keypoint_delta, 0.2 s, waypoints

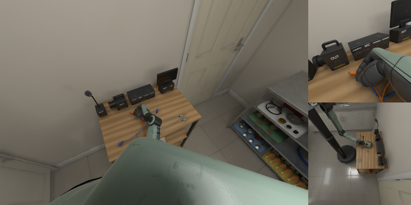R -152 817 513, -73 67 14, 19 0 98, 0, tips 21 47 146, 22 67 147, 8 52 85, -13 49 75. Base. Head -71 53. Camera 1694, 0 80 60, 100 0 0

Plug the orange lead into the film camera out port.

R498499501497495499497496499t500509498i501492498m500500493r500501495 B500500500
